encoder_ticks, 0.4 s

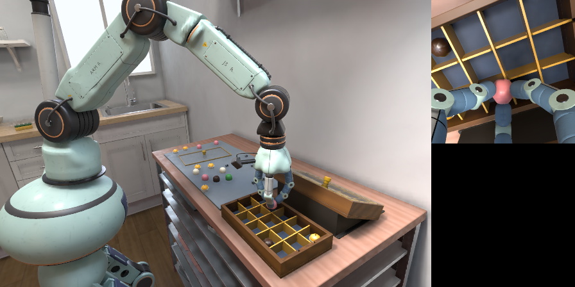R joints 43 39 89 7 47 -86, 394 -377 78, -1 1 -100, 78 62 0, 17, tips 0 -17 146, 15 8 146, -14 8 146. Torso joints 279. Base. Camera 28 -789 425, 44 84 -32, 87 -48 -8
2533,2496,3061,2133,2582,1068,17,0,-17,146,15,8,146,-14,8,146,279,0,0,2048

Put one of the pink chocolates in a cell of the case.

2610,2576,2919,2128,2646,1093,2,0,-13,144,8,5,143,-6,4,143,279,0,0,2048
